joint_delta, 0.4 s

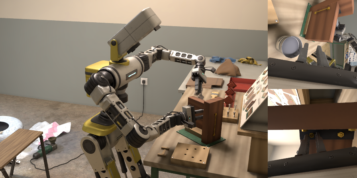R joints 52 11 -92 95 -50 -39 2, 451 180 966, 66 75 5, 18 -9 -98, 18. L joints 98 102 -104 97 138 -78 -24, 336 406 1007, 21 -74 -64, -29 -67 68, 24. Torso joints 426. Base. Camera 880 -1400 1667, -45 83 -33, 88 47 0

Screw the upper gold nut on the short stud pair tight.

R523497450443307489444500 B500500500
